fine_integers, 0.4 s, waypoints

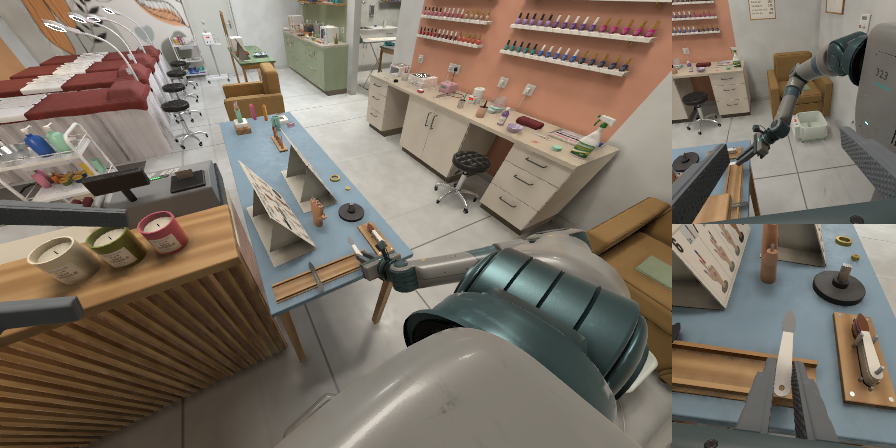R 460 -432 80, 77 -16 -62, -20 -98 0, 18. L 399 77 576, -31 -89 -35, -95 29 10, 128. Base. Camera 118 -49 779, 55 -42 -72, -60 -80 0
45994,-43185,8013,27378,-2802,13250,1829,39862,7655,57563,12446,-15695,7464,12800,0,0,0

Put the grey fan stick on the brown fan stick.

48191,-54645,8276,27364,-2855,13242,1242,39867,7576,57565,12440,-15704,7472,12800,0,1,0
